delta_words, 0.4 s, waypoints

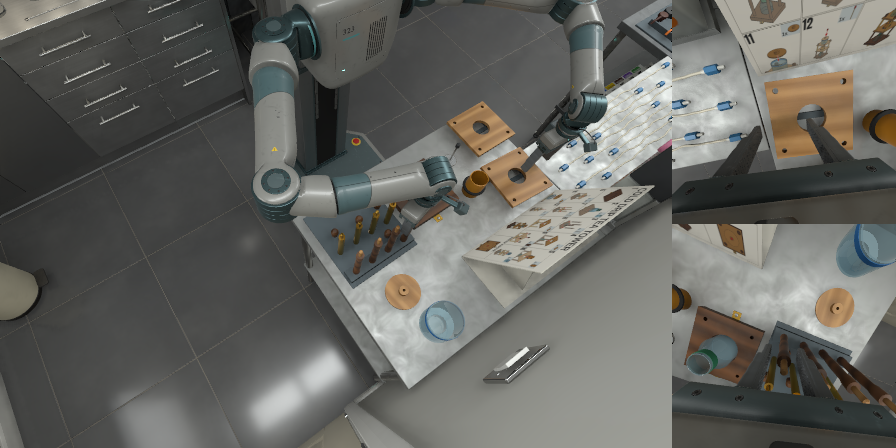R 231 953 407, 0 100 0, -66 0 -75, 46. L 676 1028 662, 0 100 0, -87 0 -49, 83. Base. Camera 1901, 2 92 39, 100 -2 0

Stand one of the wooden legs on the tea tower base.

R down 1 tipaway 0 close 35 L down 1 B501501500
